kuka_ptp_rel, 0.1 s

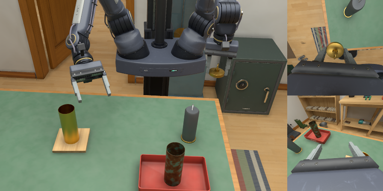R joints -5 28 -27 103 -80 -32 50, 621 -267 1046, 82 33 -47, 37 -93 0, 90. L joints -43 32 -46 88 2 69 166, 485 181 1062, 0 0 -100, -26 -97 0, 57. Torso joints 528. Base. Camera 1414 -120 1623, -81 2 -59, 2 100 1

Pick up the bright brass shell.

R: PTP_REL {A1 1.52, A2 -1.77, A3 -0.97, A4 1.52, A5 -0.48, A6 -0.96, A7 -0.56}
L: GRIP(47.2)
